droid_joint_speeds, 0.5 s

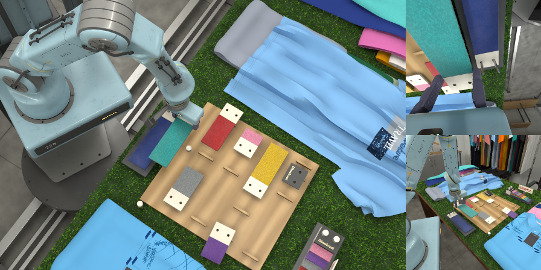R joints -38 35 17 132 -41 19 -35, 294 294 849, 1 0 -100, -90 -45 -1, 57. Torso joints 521. Base. Camera 849 3 2179, -32 22 -92, 52 85 2

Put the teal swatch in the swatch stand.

[-0.23, -0.07, -0.16, 0.22, 0.00, -0.23, 0.25, 0.34, 0.000, 0.000, 0.000, 0.000]
